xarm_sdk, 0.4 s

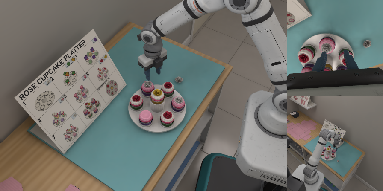R 569 -65 131, -3 1 -100, -56 -83 1, 44. Camera 325 736 1096, 20 -56 -80, -95 -32 -1
arm.set_servo_cartesian([569.1, -65.5, 131.2, 179.6, 2.0, -34.1])
arm.set_gripper_position(339)

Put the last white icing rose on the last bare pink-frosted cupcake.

arm.set_servo_cartesian([506.8, -136.8, 118.3, 179.5, 12.1, -26.8])
arm.set_gripper_position(383)
